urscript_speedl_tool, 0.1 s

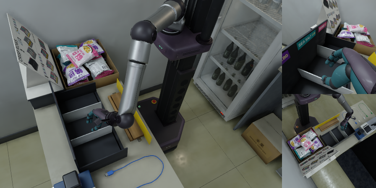R -164 920 541, -46 88 -15, -47 -10 88, 32, tips 15 23 124, 24 70 125, 7 70 125, -10 40 64, -22 40 59. Base. Camera 1896, 6 77 63, 100 -8 0

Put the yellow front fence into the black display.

speedl(in_tool([-0.082, 0.025, -0.049, 0.31, -0.02, -0.53]), a=5)
rq_move(170)
set_thumb([0.000, 0.000, 0.000])
set_index([0.000, 0.000, 0.000])
set_middle([0.000, 0.000, 0.000])
set_ring([0.000, 0.000, 0.000])
set_little([0.008, -0.010, 0.009])
set_base([0.000, 0.000, 0.00])
